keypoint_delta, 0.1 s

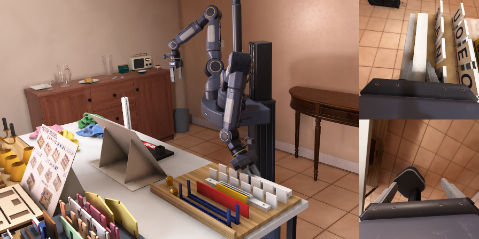R -48 440 2384, 0 100 0, 40 0 92, 110. L 274 705 1367, 42 74 -52, -78 0 -63, 30. Base. Camera 737, -2 29 96, 100 7 0

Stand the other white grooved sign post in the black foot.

R500500500500500500500500500 L500498500524500519477499482 B500500500
